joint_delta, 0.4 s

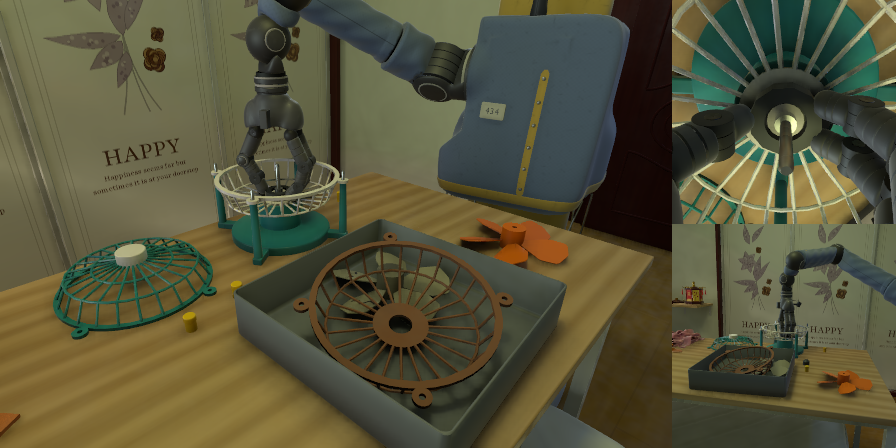R joints 131 43 -125 110 -76 25 39, 717 -299 102, 0 0 -100, -36 93 0, 41, tips 0 -33 176, 15 29 178, -15 31 178. Torso joints 460. Base. Camera 1295 236 384, -75 -51 -43, -56 83 -1

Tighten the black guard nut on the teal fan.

R492501509499495497676484t500533487i500476491m500475492 B500500500
